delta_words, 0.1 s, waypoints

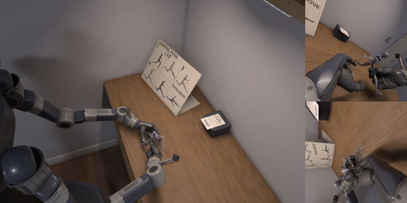R -14 979 615, -36 -7 93, 33 92 20, 0, tips 17 34 124, 19 54 126, 6 45 63, -10 43 56, -22 42 51. L -5 1027 644, 31 20 -93, -95 -2 -32, 40, tips 15 -9 125, 15 -84 125, 6 -43 74, -10 -40 66, -22 -39 59. Base. Camera 1093, 0 74 67, 100 1 0

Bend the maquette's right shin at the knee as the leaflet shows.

R right 0 close 1t503514495i500485493m500499501r500500500l501499501 L right 6 up 13 away 2 ccw 1 close 1t500501500i500500500m500500500r500500500l500500500 B500501500
